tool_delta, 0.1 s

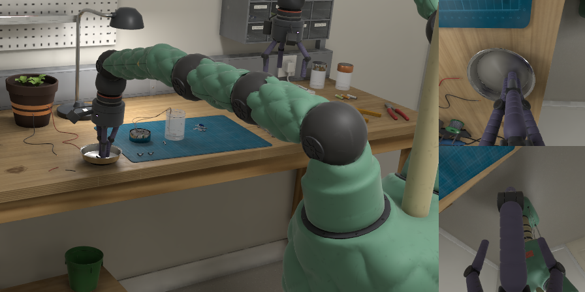R 207 464 1887, 0 100 0, 83 0 56, 102. L -244 689 1778, -7 99 8, 84 10 -53, 3. Camera 719, 3 34 94, 100 -8 0

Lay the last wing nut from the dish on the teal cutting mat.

R500500500500500500500 L500499491500500500497
